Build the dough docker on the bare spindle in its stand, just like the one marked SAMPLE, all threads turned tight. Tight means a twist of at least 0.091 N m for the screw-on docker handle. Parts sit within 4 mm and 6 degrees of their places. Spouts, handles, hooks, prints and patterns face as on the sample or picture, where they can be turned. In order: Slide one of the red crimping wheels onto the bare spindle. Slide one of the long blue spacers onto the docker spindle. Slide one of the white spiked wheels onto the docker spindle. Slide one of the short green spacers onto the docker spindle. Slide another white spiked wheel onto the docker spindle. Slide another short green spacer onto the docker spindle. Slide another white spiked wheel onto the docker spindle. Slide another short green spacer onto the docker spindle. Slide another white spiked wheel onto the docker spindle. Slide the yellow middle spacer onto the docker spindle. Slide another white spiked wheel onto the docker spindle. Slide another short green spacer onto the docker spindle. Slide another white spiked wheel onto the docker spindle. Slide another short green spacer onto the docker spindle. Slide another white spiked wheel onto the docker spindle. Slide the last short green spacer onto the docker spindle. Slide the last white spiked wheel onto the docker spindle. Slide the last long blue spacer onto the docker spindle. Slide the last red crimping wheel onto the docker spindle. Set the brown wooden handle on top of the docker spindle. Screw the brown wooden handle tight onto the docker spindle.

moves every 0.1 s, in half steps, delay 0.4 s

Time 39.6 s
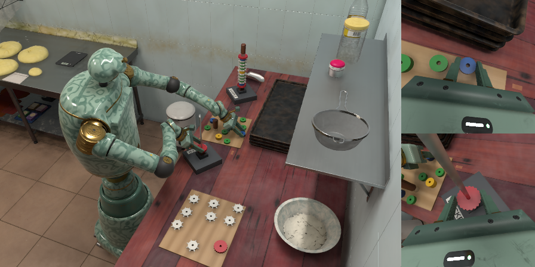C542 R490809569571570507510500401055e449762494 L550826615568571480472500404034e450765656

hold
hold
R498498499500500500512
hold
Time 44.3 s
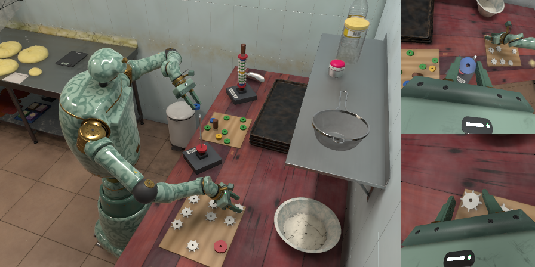C542 R530823485571570503504500400063e436750453 L486747578555569454440495420034e451730673

L521496456
L520498460
L513504475
L503508492
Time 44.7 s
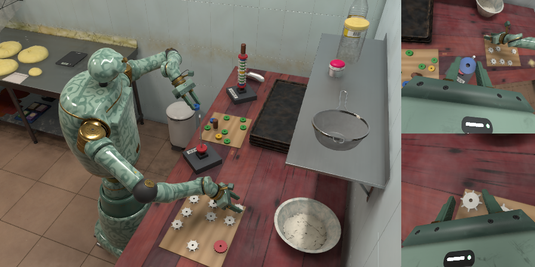C542 R530823486571570503504500400063e436750453 L487747576555569454440495420034e454730669

hold
L499502502
hold
L498500499
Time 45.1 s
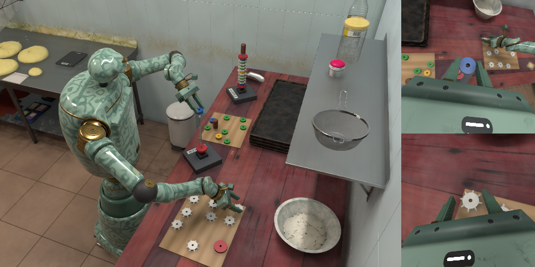C542 R530823485571570503504500400063e436750453 L490747569555570454440495420034e458730664

R498500499500502500500
R499502497 L497504501
R501506496 L498508499
R501510496 L500510500
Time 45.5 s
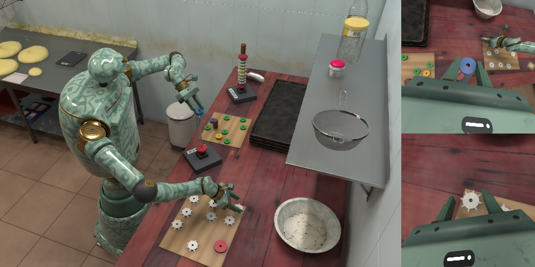C542 R530823485571570503504500400063e436750453 L490748569555569454440495420034e458731664

R499512497 L500510500
R498510499 L499510502
R498510499 L498510503
R498508499 L498510503
